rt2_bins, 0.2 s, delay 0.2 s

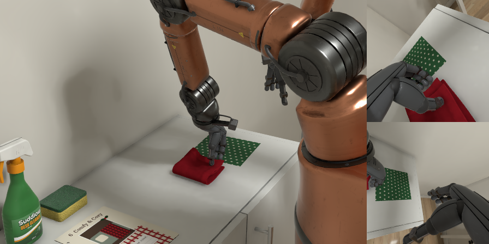R 455 67 199, 0 0 -100, 100 0 0, 81, tips 13 -10 103, 18 89 104, 3 90 105, -11 90 102. L 488 206 28, -12 9 -99, -78 61 15, 35, tips 13 -15 104, 18 -63 105, 4 -63 105, -10 -64 102. Camera -807 615 726, 89 -22 -40, -25 -97 0

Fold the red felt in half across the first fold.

0 128 128 128 128 128 128 0 128 128 128 128 128 128 128 128 128 128 128 128 126 130 128 128 128 128 191 128 126 128 128 131 128 128 131 128 127 131 128
